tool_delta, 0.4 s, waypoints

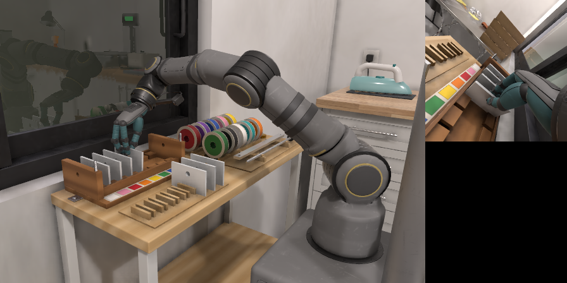R -195 270 781, -4 99 -14, -61 -14 -78, 1, tips 13 32 104, 17 44 106, 3 46 105. Base. Camera 322, 1 30 95, 100 -2 0

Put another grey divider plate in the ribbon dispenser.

R500502506501500500501t502512495i499491497m501498499 B500500500
